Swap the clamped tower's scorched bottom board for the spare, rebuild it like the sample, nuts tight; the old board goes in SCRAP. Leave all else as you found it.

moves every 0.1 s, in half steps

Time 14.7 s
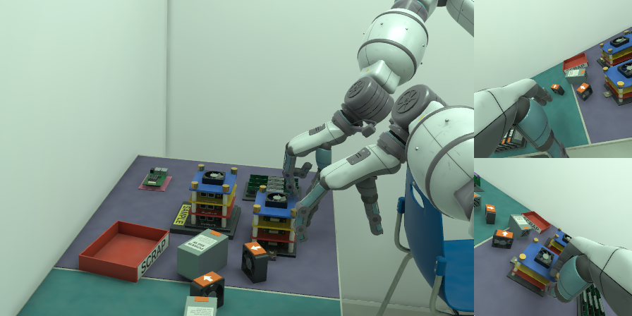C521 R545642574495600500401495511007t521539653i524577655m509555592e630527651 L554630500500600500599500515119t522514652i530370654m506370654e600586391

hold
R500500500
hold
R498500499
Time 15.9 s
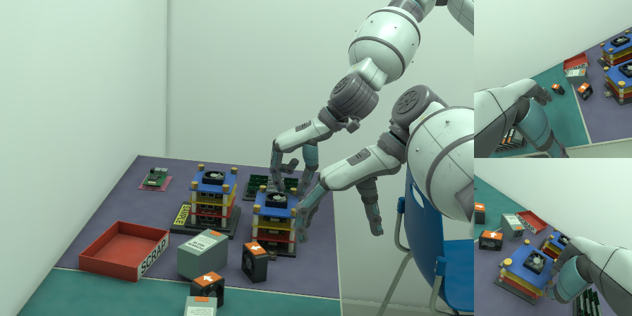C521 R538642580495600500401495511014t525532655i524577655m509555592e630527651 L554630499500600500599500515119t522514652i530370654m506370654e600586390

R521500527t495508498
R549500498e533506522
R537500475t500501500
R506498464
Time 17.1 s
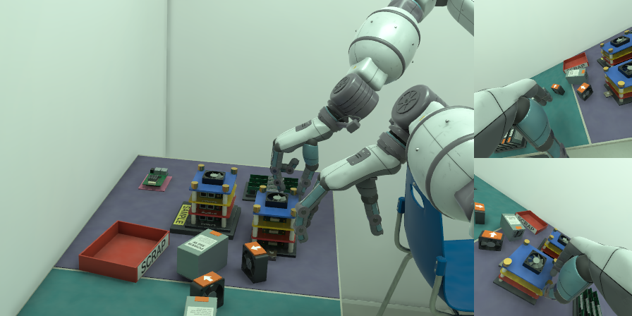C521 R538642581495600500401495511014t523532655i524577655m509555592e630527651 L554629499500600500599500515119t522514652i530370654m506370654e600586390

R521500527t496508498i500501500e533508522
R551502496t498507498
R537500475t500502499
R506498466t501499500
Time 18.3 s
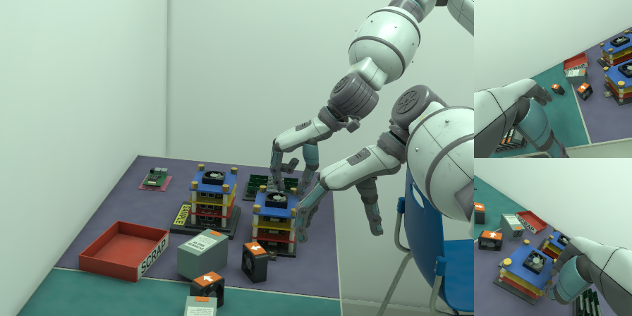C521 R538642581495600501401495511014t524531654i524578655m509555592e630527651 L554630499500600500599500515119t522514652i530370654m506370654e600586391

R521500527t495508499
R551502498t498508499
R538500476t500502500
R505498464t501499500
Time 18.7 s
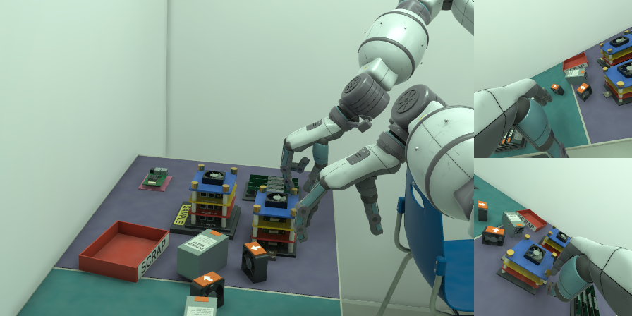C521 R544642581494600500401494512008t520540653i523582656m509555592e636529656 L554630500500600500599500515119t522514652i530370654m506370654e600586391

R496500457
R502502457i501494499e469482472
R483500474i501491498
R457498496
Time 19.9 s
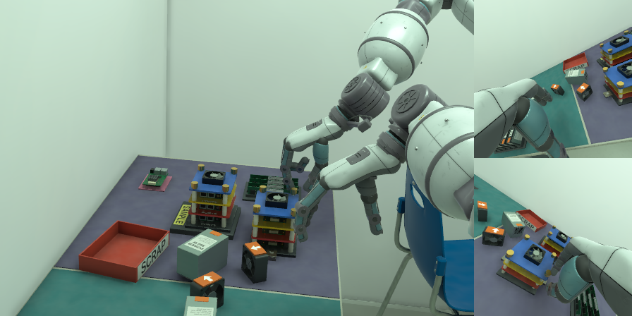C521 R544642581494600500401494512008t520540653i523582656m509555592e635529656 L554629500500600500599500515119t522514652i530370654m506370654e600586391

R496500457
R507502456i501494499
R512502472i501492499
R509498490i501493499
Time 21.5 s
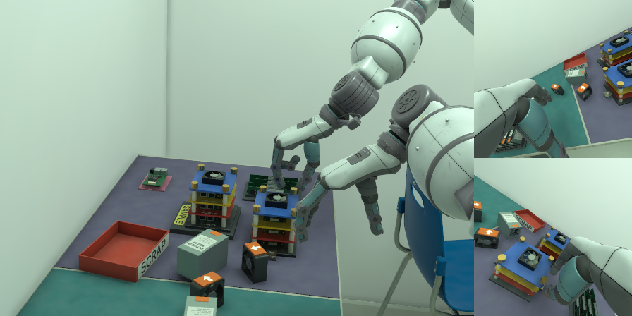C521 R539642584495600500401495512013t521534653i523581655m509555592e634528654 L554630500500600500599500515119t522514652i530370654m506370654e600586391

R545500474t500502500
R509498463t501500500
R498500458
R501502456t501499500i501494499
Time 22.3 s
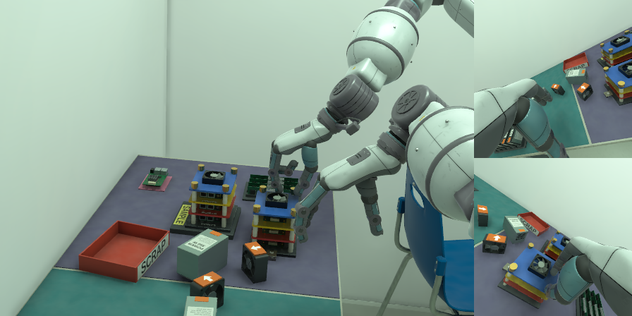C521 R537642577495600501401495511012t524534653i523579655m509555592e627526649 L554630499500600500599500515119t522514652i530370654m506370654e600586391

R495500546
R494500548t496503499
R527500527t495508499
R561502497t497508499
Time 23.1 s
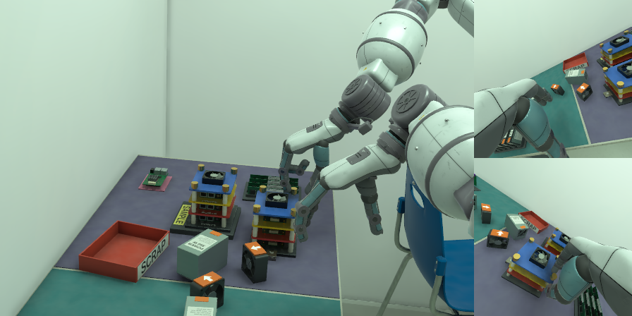C521 R544642576495600501401495512013t521536653i523584655m509555592e632528653 L554630500500600500599500515119t522514652i530370654m506370654e600586391

R490502464i501493499
R477500493
R478500512
R483500522i499503500
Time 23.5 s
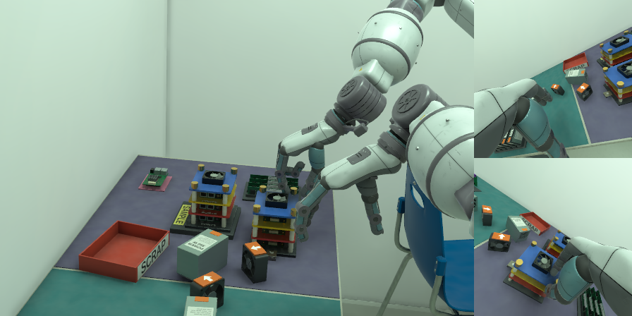C521 R541642575495600501401495512011t521536653i523579655m509555592e627527650 L554630500500600500599500515119t522514652i530370654m506370654e600586391

R493502523
R501502519i500502500
R504500514
R503502509
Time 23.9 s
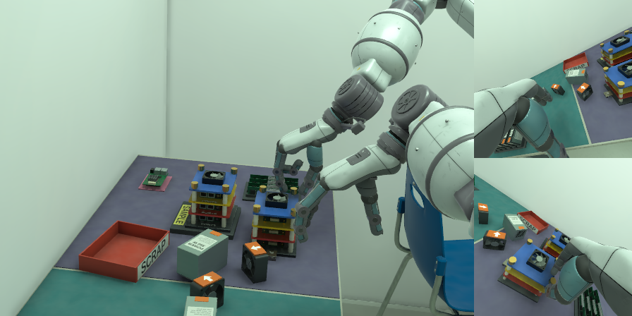C521 R540642579495600500401495511011t521536653i523581654m509555592e630528652 L554630500500600500599500515119t522514652i530370654m506370654e600586390

R501506504
R499510502
hold
hold
R500498500t500502500
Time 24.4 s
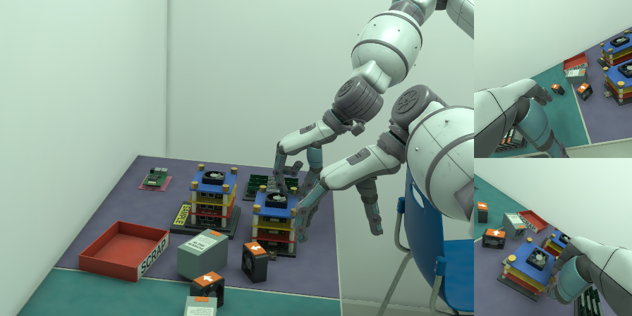C521 R540643579495600501401495511011t521536653i523581654m509555592e631529653 L554630500500600500599500515119t522514652i530370654m506370654e600586391

R500496500t500505500i500497500
R498496499
Rt500504500i500497500
R500498500t500499500i500497500
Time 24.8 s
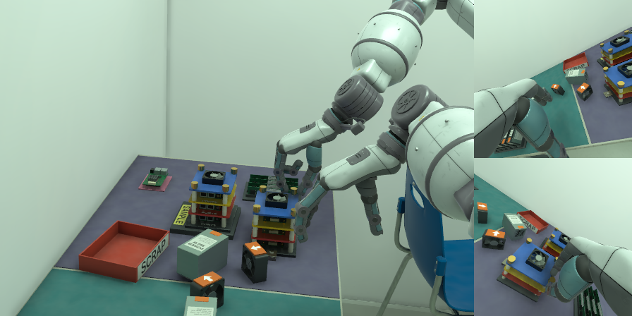C521 R540643579495600501401495511006t521539653i523578654m509555592e631529653 L554630500500600500599500515119t522514652i530370654m506370654e600586391

Ri500497501
Ri500497501
R500500500500498500500i500495500
R500498500500484500500i501493500
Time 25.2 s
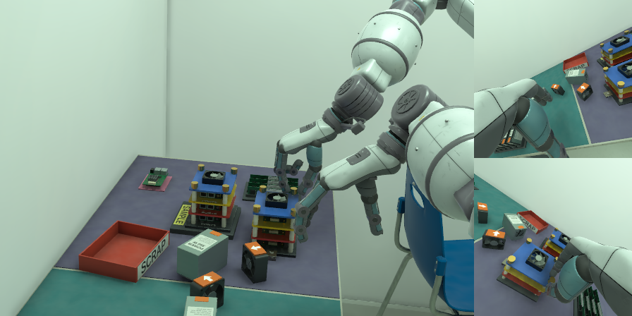C521 R540643579495600501401495511005t521538653i524574655m509555592e631529653 L554630500500600500599500515119t522514652i530370654m506370654e600586391

R500496500500470500500i501493500e521494508
R500494500500478500500t501504499i501495498
Rt501510498i502490496m500500497
R502498499t502516495i503484493m500499496
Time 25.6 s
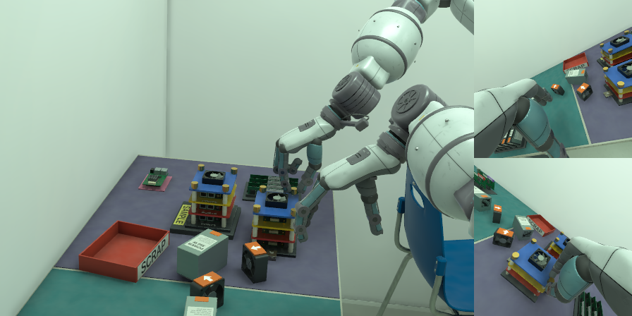C521 R540642579495600500400495497004t521539653i524572656m509555592e634528654 L554630500500600500599500515119t522514652i530370654m506370654e600586391

hold
Rt502516496i503483494m500500496
Rt502515496m500500496
Rt502511497i502487496m500500498
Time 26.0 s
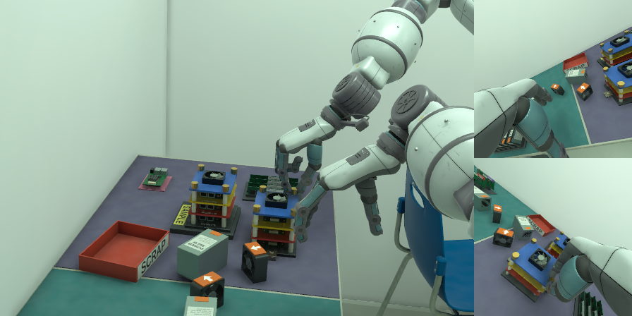C521 R540642579495600500400495497001t521542653i525571655m509554586e634528654 L554630500500600500599500515119t522514652i530370654m506370654e600586391

Rt501503499i500495499m500499501
Rt500499500i499500500m500500503
hold
R500498500500498500500t500499499i500500499
Ri500500499
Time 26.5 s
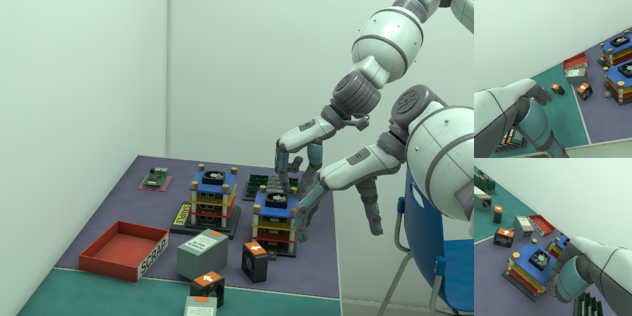C521 R540642579495600500400495497004t521540653i524573656m509554588e634528654 L554630500500600500599500515119t522514652i530370654m506370654e600586391

Rt500498500i500502499
Rt501498500
R501500498500504500500
R497496489500518500500t501500500i500502500m500500501
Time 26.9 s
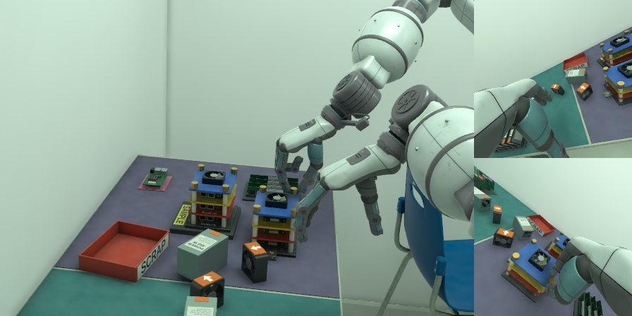C521 R540641579495600500400495499007t521538652i524575655m509554589e634528654 L554630500500600500599500515119t522514652i530370654m506370654e600586391

R493496481500528500500i499503500m500500503
R494502484500522500500t500501501
R498508493m500500503
R500506500
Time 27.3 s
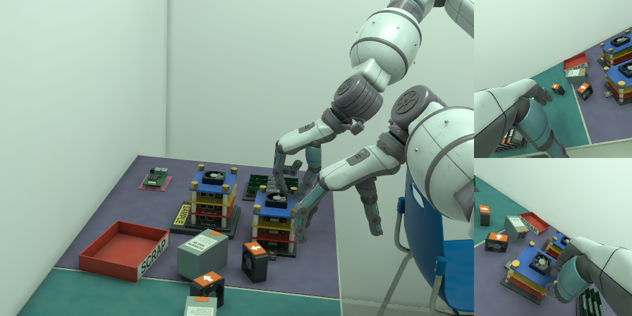C521 R539642576495600500401495512007t521538653i523578655m509554592e629527651 L554630499500600500599500515119t522514652i530370654m506370654e600586391

hold
hold
hold
R489500495t500498500i500502500
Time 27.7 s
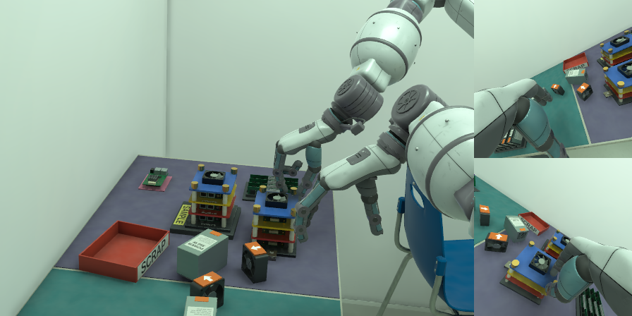C521 R539642576495600500401495511007t521538653i523578655m509554593e628527651 L554630500500600500599500515119t522514652i530370654m506370654e600586391

R479500494t500497500i500503500
R486502511
R499500531
R497500545e529506521
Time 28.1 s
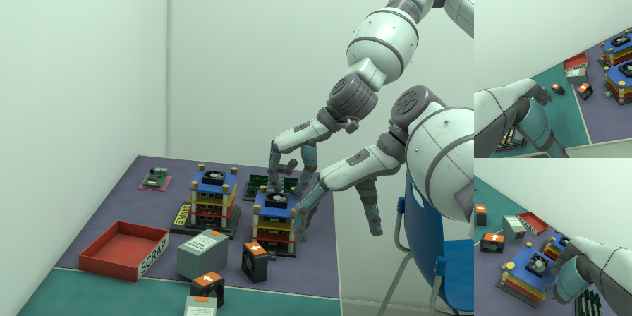C521 R537642578495600500401495511013t526534654i523581655m509554593e629528651 L554630499500600500599500515119t522514652i530370654m506370654e600586390

R496500549t494501499
R527502529t492507498
R561502499t496508498
R545500476t500502500
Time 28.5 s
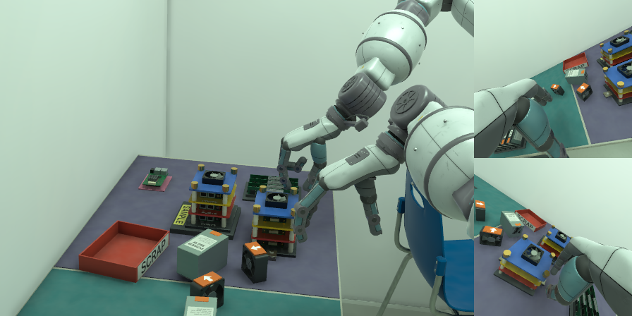C521 R545642583495600500401495512011t519536653i523581655m509554593e636530657 L553630500500600500599500515119t522514652i530370654m506370654e600586391

R509498463
R498500458t502499501i500499500
R501502456
R476502474i501493499
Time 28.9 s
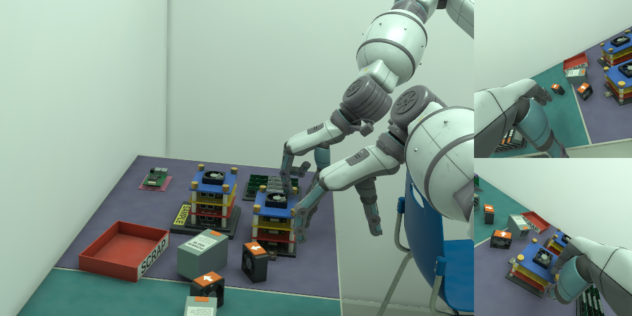C521 R544642574495600501401495511012t521535653i523582655m509554593e631529653 L553630499500600500599500515119t522514652i530370654m506370654e600586391

R448500499e465484469
R458500521i500499500e489492488
R485502535
R495500544i500501500
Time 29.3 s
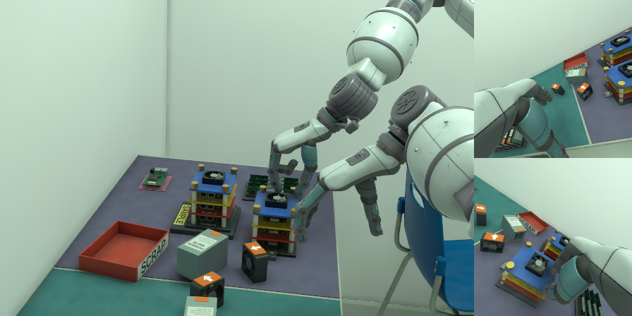C521 R537642579495600500401495511016t525530654i523580655m509554593e628527651 L554630499500600500599500515119t522514652i530370654m506370654e600586391

R495500546t496503499
R527500527t497508498
R562502495
R545500474t500501500
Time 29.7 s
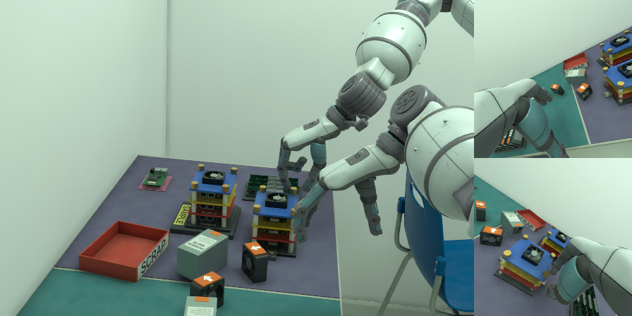C521 R543642583495600500401495512011t521536653i523581655m509554593e636531657 L553630500500600500599500515119t522514652i530370654m506370654e600586391

R508498465
R498500458i500499500
R502502457i500495499e469482472
R478502477i500493499e465482469
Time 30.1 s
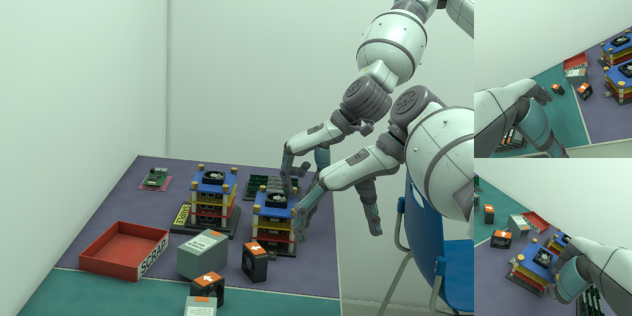C521 R544642574495600501401495511012t521535653i523582655m509554593e631529653 L553630499500600500599500515119t522514652i530370654m506370654e600586391

R448500499
R456500520i500499500
R485502535i500501500
R498500548
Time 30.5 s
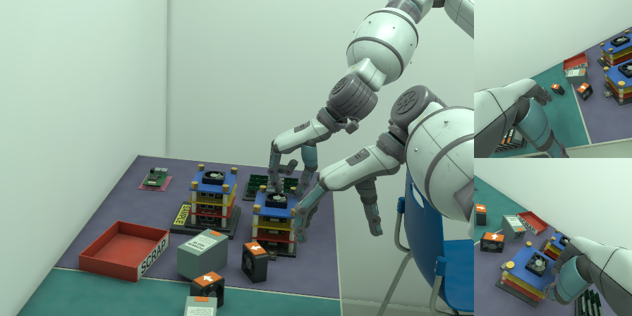C521 R537642578495600500401495511014t524532654i523580655m509554593e629528651 L554630499500600500599500515119t522514652i530370654m506370654e600586391

R497500553
R506500535t498507498
R521502508t500503499
R521500485
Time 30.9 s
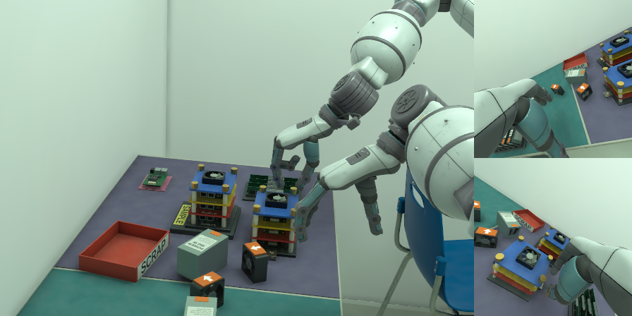C521 R540642585495600500401495511011t521536653i523580655m509554593e635531656 L554630500500600500599500515119t522514652i530370654m506370654e600586391

R516500475t500499500
R506500473
R498502479
R496504486
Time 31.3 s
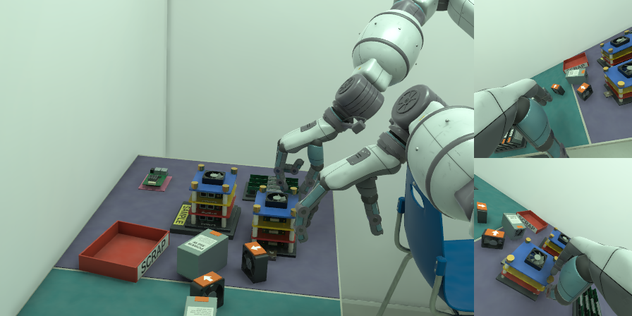C521 R541642580495600501401495511012t521535653i523580655m509554593e632530654 L554630500500600500599500515119t522514652i530370654m506370654e600586391

R496502493
R499506498
R502508501
R502506501
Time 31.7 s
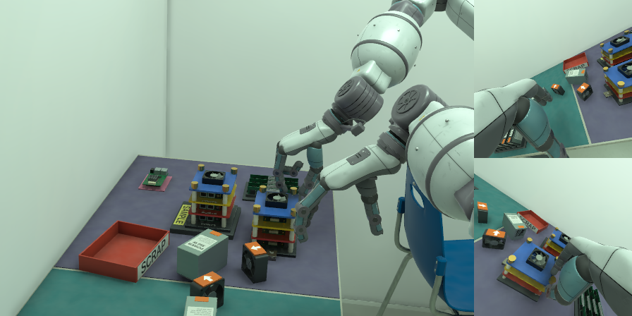C521 R540643579495600500401495511012t521535653i523581655m509554593e631530654 L554630500500600500599500515119t522514652i530370654m506370654e600586391

hold
hold
R500500500t500502500i500497500e500490494
R500496500t500504500i500496500e502488494
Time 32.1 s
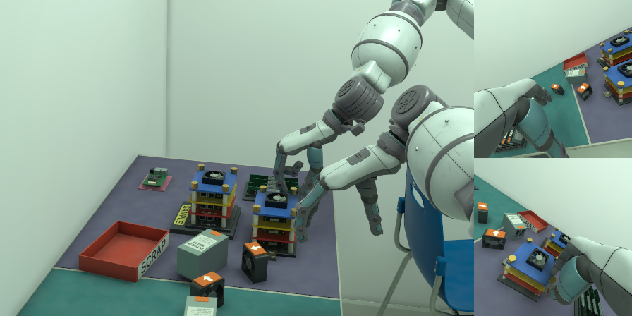C521 R541643579495600500401495511010t521536653i523580655m509554593e631530654 L554630500500600500599500515119t522514652i530370654m506370654e600586391

R500494500i500496500
Rt500503500i500496500
Rt500503500i501496500
Ri501496500
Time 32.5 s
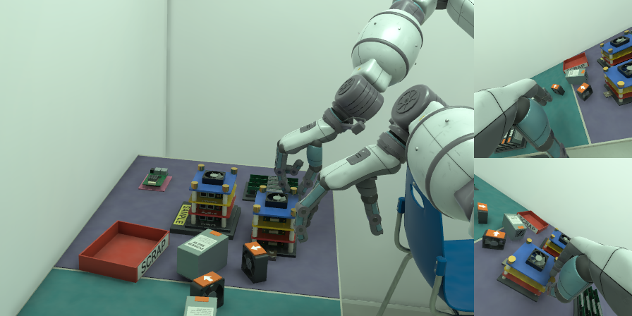C521 R541643579495600500401495511004t521540653i524575655m509554593e631529653 L554630500500600500599500515119t522514652i530370654m506370654e600586391

Rt500503500i501495500
R500500500500498500500i500497499
R500500500500484500500t501509498i501491497m500500497
R500498500500470500500t502515495i502486494m500499496
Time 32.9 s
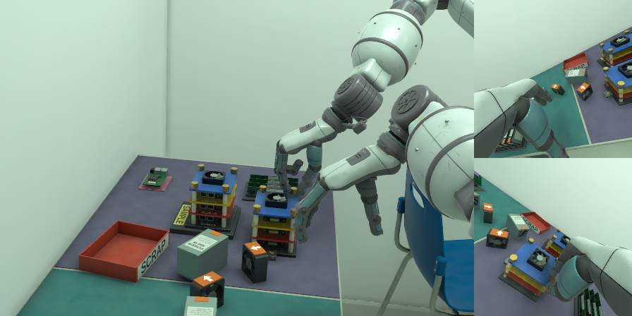C521 R541643579495600500400495504002t521541653i524572655m509554591e632529654 L554630499500600500599500515119t522514652i530370654m506370654e600586391

R499494502500478500500t502516494i503485494
R499492502500492500500t502517495i503484495m500500496
Rm500500496
Rm500500496
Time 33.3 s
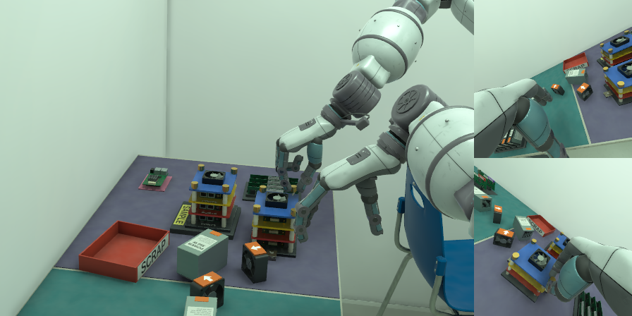C521 R540641579495600500400495497000t521542653i525572655m509554586e634528655 L554630500500600500599500515119t522514652i530370654m506370654e600586391

Ri502484494m500500496
R500500500
Rm500500496
hold
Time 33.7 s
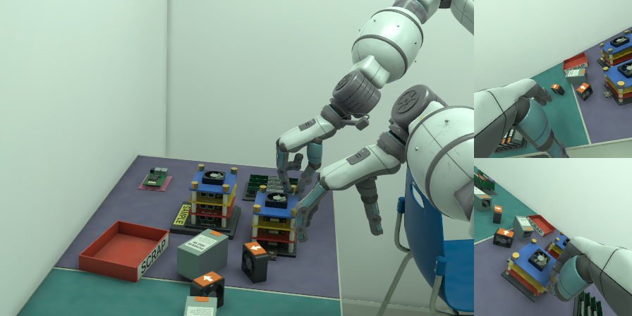C521 R540641579495600500400495497000t521542653i525572655m509554581e634528655 L554630500500600500599500515119t522514652i530370654m506370654e600586391

hold
R502500501m500501498
hold
hold
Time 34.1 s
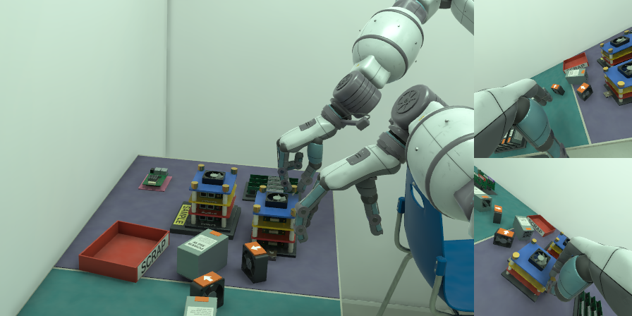C521 R541641579495600500400495497001t521542653i525572655m509555579e635528655 L554630500500600500599500515119t522514652i530370654m506370654e600586391

hold
R500496500t503513496i502487496m500501499
R500492500t502511497i501489497
R500482500t502510497i501491497
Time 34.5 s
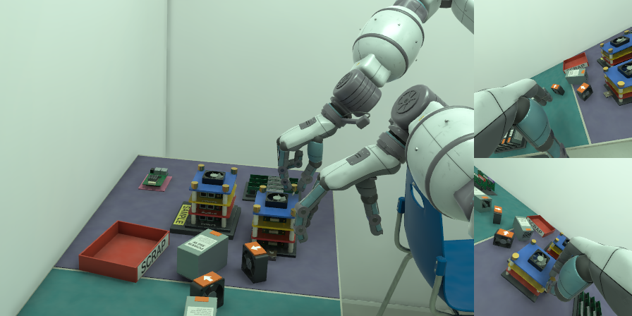C521 R541641579495600500400495497001t522542653i524572655m509556578e635528655 L554630500500600500599500515119t522514652i530370654m506370654e600586391

R503476503t501508498i501491497
R507476517i501492497
R513484535500502500500t501507498i501493498e541494516
R520494558500508500500e553504526
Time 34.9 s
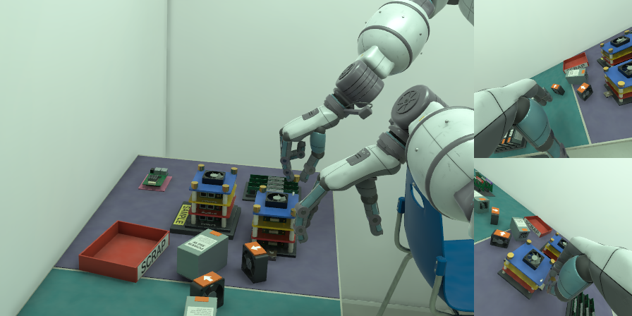C521 R543636584495600500400495498002t522542653i524573655m509556578e641526656 L554630499500600500599500515119t522514652i530370654m506370654e600586390

R528502575500514500500t501507498e563514535
R530514582500518500500t501506498i501493498e562522537
R529528578501516498500e553526532
R523544561501512498500e534532527
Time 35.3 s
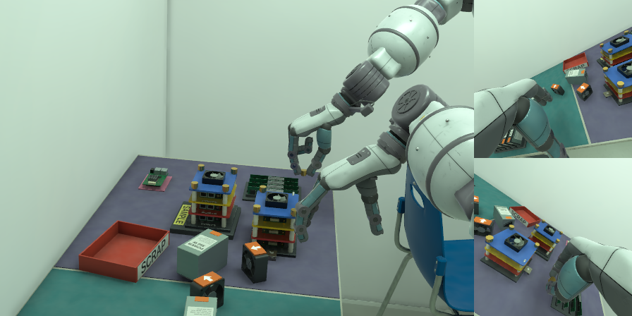C521 R549640601495600500401495510002t522542653i524573655m509556578e654531664 L554630500500600500599500515119t522514652i530370654m506370654e600586390

R515556542e514542523
R508572521e495562524
R504582507e482580524
R501580502e484584525
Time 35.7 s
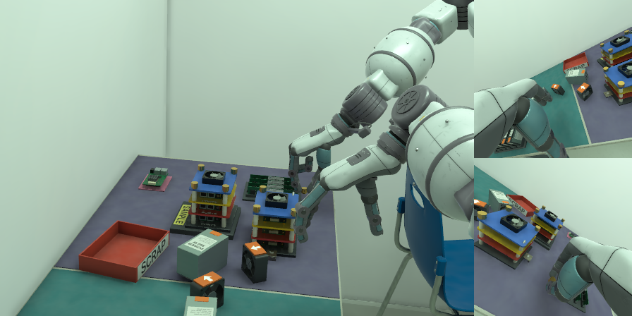C521 R550653605495600500401495511002t522542653i524573655m509556578e654543670 L554630499500600500599500515119t522514652i530370654m506370654e600586390

R499568502e488578519
R500554500e492566514
R500540500e497552511
R502528499e500536508
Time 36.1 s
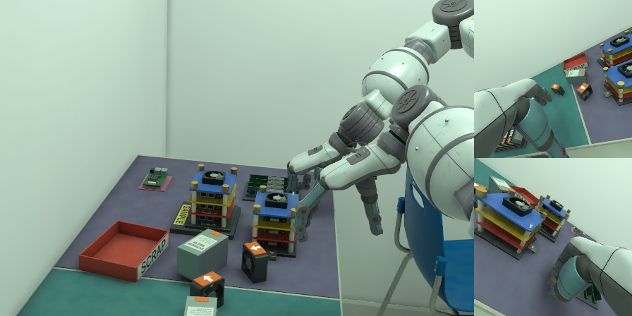C521 R550666606495600501401495511002t522542653i524573655m509556578e652557673 L554630500500600500599500515119t522514652i530370654m506370654e600586391

R501516498e499522504
R500508500e501510502
Re500504500
hold
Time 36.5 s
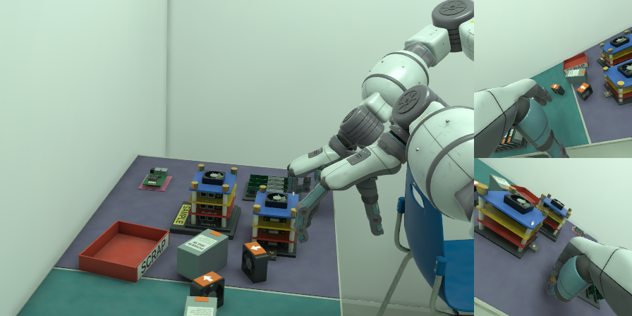C521 R550667605495600500401495511002t522541653i524573655m509556578e652560674 L554630500500600500599500515119t522514652i530370654m506370654e600586391

hold
Rt501504499i501495498
R500502500t500502500i500498500
Rt500499500i500501500
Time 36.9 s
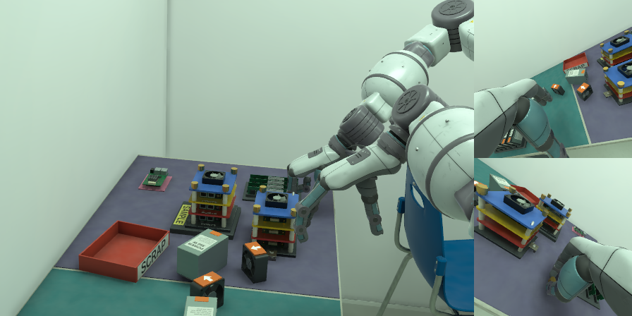C521 R550667605495600500401495511003t522541653i524574655m509556578e652560673 L554630500500600500599500515119t522514652i530370654m506370654e600586391

hold
R500500500t500499500i500501500
R500496500t500498500i500501500
R500484500t500496500i499503500
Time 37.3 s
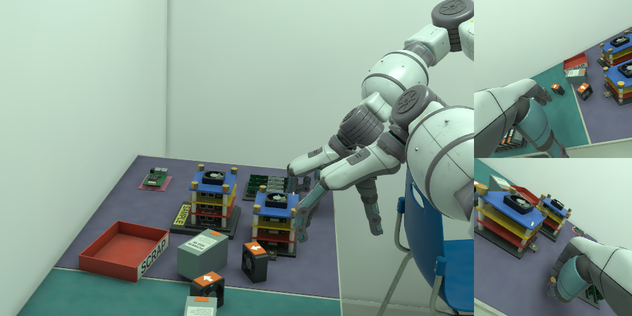C521 R550667605495600500401495511006t521539653i524575655m509556578e652559673 L554630500500600500599500515119t522514652i530370654m506370654e600586391

R500468500t500494500i499507499m500498503
R500448500i499506500m500499505
R500432500t500498501m500499510e510422482
R500420500i500501500m500501507e512410474
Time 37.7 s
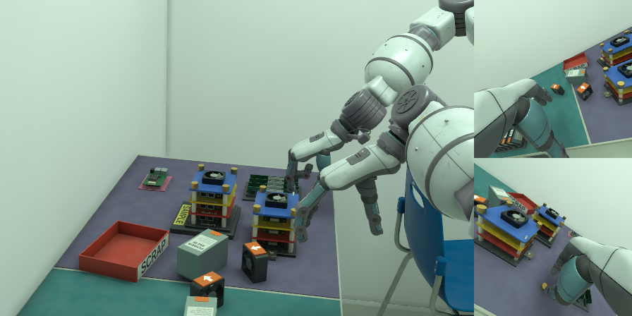C521 R550655606495600500401495511013t521534653i523582655m509554586e654548671 L554630500500600500599500515119t522514652i530370654m506370654e600586391

R499418498m500500504e513410470
R490426491m500500503e505426470
R480440484500502500500m500500503e491446474
R465456471500512500500e462470474
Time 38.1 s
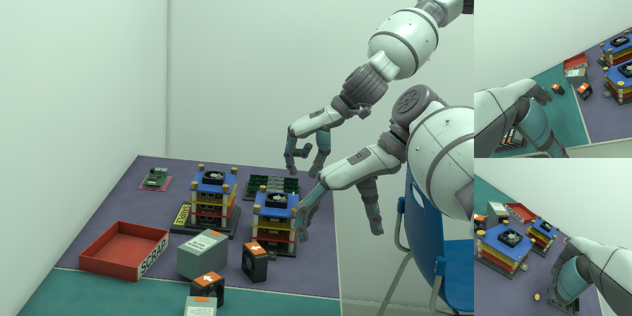C521 R548641604495600501401495512013t521535654i523582655m509554590e655532665 L554630500500600500599500515119t522514652i530370654m506370654e600586391

R451470460500522500500m499500503e433478465
R443484454501528498500e410466446
R441492451500530500500m500500502e401460433
R443498447502532501500
